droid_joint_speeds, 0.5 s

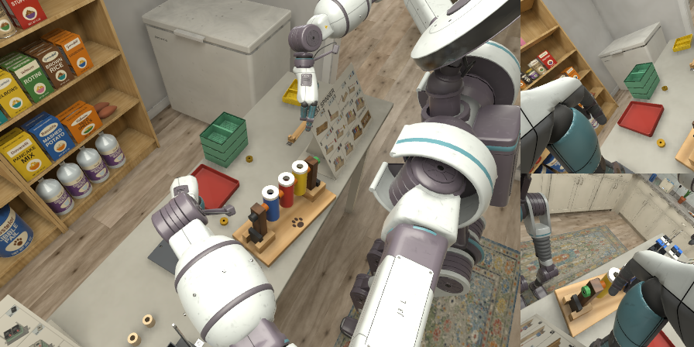R joints 133 51 -113 126 -54 58 126, 463 -89 1119, 3 -9 -100, -43 90 -9, 54, tips 21 7 153, 21 109 154, 9 55 93. L joints 118 99 -94 122 108 -48 -21, 538 429 1154, 15 -15 -98, -77 61 -21, 46, tips 21 -12 153, 21 -103 154, 9 -54 93. Torso joints 508. Base. Camera 73 762 1907, 38 -53 -76, -85 -53 -6

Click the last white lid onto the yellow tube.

[-0.25, -0.54, 0.19, -0.17, 0.16, 0.09, -0.47, 0.54, 0.000, 0.000, 0.000, 0.000, 0.000, 0.000, 0.000, 0.000, 0.000, 0.00, 0.00, 0.00, 0.00, 0.00, 0.00, 0.00, 0.61, 0.000, 0.000, 0.000, 0.000, 0.000, 0.000, 0.000, 0.000, 0.000, 0.000, 0.000, 0.000, 0.000]
